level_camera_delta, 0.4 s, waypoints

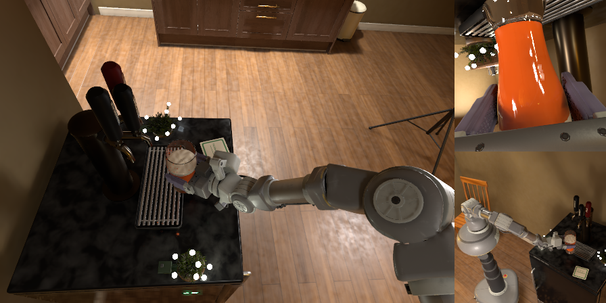R -80 632 381, -80 31 51, -53 0 -85, 82. Camera 763, 7 82 57, 100 -8 0

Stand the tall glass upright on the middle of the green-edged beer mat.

R579501623500553500485
